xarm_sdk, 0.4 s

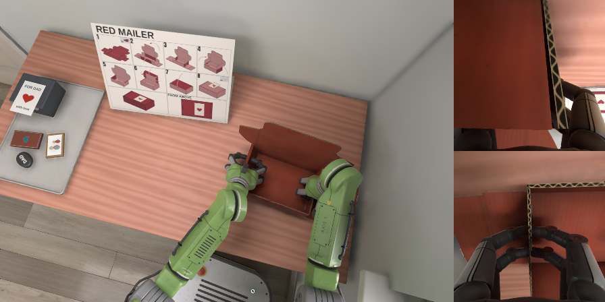R 538 -143 23, 0 0 -100, 1 100 0, 0, tips 17 -5 138, 18 9 131, -18 7 130, -18 -7 130. L 567 84 35, 69 -1 -72, 1 100 -1, 20, tips 18 15 128, 18 -21 127, -18 -13 128, -18 15 129. Base. Camera 304 70 981, 28 9 -96, 34 -94 1
right.set_servo_cartesian([537.9, -143.4, 23.3, -179.8, 0.2, 179.6])
right.set_gripper_position(0)
right.move_thumb(17.4, -5.0, 138.3)
right.move_index(18.4, 8.9, 130.7)
right.move_middle(-18.4, 7.4, 130.1)
right.move_ring(-18.4, -7.1, 130.0)
left.set_servo_cartesian([567.4, 83.7, 34.8, -179.5, 44.0, 179.7])
left.set_gripper_position(132)
left.move_thumb(18.2, 15.0, 127.5)
left.move_index(18.4, -20.6, 127.3)
left.move_middle(-18.4, -12.7, 127.6)
left.move_ring(-18.4, 15.0, 129.3)
base.move(0.0, 0.0, 0.0)

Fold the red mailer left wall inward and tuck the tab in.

right.set_servo_cartesian([538.0, -143.3, 22.7, -179.9, 0.2, 179.6])
right.move_thumb(17.5, 4.7, 132.4)
right.move_index(18.4, -0.4, 126.3)
right.move_middle(-18.4, -1.0, 125.5)
right.move_ring(-18.4, 1.3, 125.2)
left.set_servo_cartesian([567.2, 87.6, 11.8, -183.1, 44.0, 177.3])
left.set_gripper_position(64)
left.move_thumb(18.2, 16.0, 127.6)
left.move_index(18.4, -17.9, 127.2)
left.move_middle(-18.4, -8.8, 126.2)
left.move_ring(-18.4, 9.4, 126.5)
